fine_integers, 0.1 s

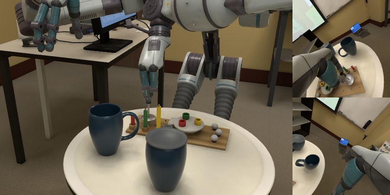R 646 -253 280, 0 0 -100, 100 0 0, 119, tips 21 -13 152, 30 130 154, 6 130 155. L 529 -53 107, -1 0 -100, -96 -27 1, 1, tips 22 -42 152, 25 -73 154, 9 -55 85. Camera 1346 269 474, -85 -35 -40, -38 93 1
64571,-25341,27952,22213,22215,-2,11900,2127,-1345,15195,2996,12955,15362,572,13024,15452,52910,-5250,10741,25050,-18916,-113,91,2155,-4228,15242,2480,-7264,15442,864,-5453,8509

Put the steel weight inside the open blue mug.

64557,-25321,27963,22213,22211,1,11900,2126,-1344,15195,2996,12954,15362,572,13023,15453,52910,-5255,11842,25049,-18916,-107,0,2339,-5717,14778,2695,-5763,14920,862,-5452,8237
